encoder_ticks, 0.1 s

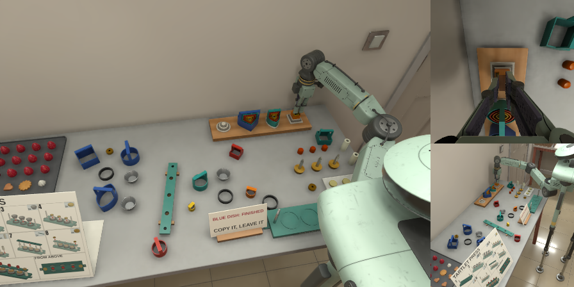R joints 45 103 -82 71 100 -101 -62, 827 -86 90, 0 0 -100, -100 0 0, 12. Torso joints 618. Base. Camera -61 455 969, 64 -12 -76, -17 -99 1
2558,3215,1113,2857,3181,898,1345,12,618,0,0,2048

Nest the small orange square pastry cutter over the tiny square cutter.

2558,3215,1113,2856,3181,898,1345,22,618,0,0,2048
